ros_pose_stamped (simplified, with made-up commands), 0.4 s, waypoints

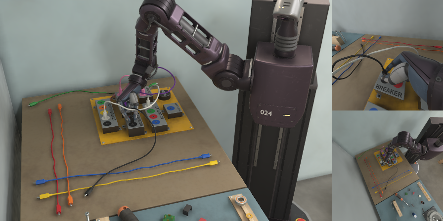R 183 -461 61, 54 39 -74, 50 -86 -9, 1, tips 13 29 105, 13 48 106, 5 38 53, -9 36 47, -19 35 43. Base. Camera 1254 -65 829, -81 -21 -55, -24 97 -1
pose: {position: {x: 0.1829, y: -0.4612, z: 0.0606}, orientation: {x: -0.906, y: -0.225, z: -0.333, w: 0.134}}
gripper: {position: 0.0014}
thumb: {thumb_x: 0.0129, thumb_y: 0.0292, thumb_z: 0.1045}
index: {index_x: 0.0133, index_y: 0.0485, index_z: 0.1055}
middle: {middle_x: 0.0051, middle_y: 0.0380, middle_z: 0.0534}
ring: {ring_x: -0.0085, ring_y: 0.0364, ring_z: 0.0473}
little: {little_x: -0.0186, little_y: 0.0351, little_z: 0.0430}
base: {forward: 0.0000, left: 0.0000, turn_left: 0.000}

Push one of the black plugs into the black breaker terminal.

pose: {position: {x: 0.1825, y: -0.4620, z: 0.0558}, orientation: {x: -0.906, y: -0.225, z: -0.332, w: 0.134}}
gripper: {position: 0.0000}
thumb: {thumb_x: 0.0135, thumb_y: 0.0485, thumb_z: 0.0971}
index: {index_x: 0.0165, index_y: 0.0301, index_z: 0.0978}
middle: {middle_x: 0.0051, middle_y: 0.0380, middle_z: 0.0532}
ring: {ring_x: -0.0086, ring_y: 0.0364, ring_z: 0.0475}
little: {little_x: -0.0183, little_y: 0.0346, little_z: 0.0435}
base: {forward: 0.0001, left: 0.0002, turn_left: 0.000}
